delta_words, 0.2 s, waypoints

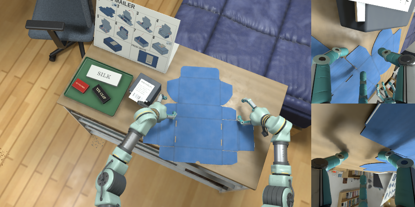R 436 1283 427, -28 77 58, -95 -32 -4, 78, tips 0 -47 146, 40 23 146, -41 23 146. L 44 1273 432, 38 80 47, -5 -49 87, 78, tips 0 47 147, 41 -23 147, -40 -23 147. Base. Camera 2052, 0 94 34, 100 0 0

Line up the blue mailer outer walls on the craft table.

R near 2 ccw 1 open 1t500499501i500500501m500500501 L right 2 down 2 tipaway 1 cw 1 close 1t500500500i500500500m499499500 B500500500
